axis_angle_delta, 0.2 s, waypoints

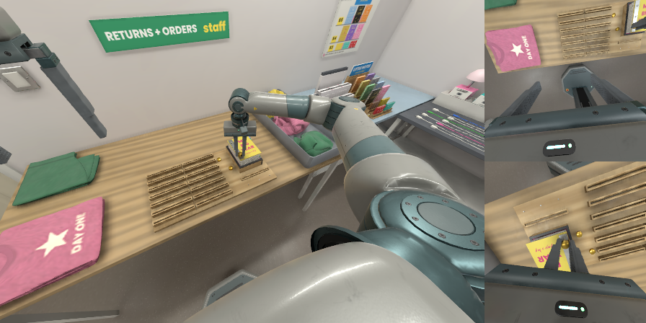R 602 -276 920, 0 0 -100, 45 89 0, 20. L 461 155 1279, 0 0 -100, 0 -100 0, 128. Base. Camera 125 -37 1464, 59 -31 -75, -46 -89 0

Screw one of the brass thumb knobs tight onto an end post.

right position: 0.0 -0.1 0.1; rotation: 0.00 0.00 -1.00 37.5; gripper: 1.6
left position: 0.0 0.0 0.0
base: 0.0 0.0 0.0
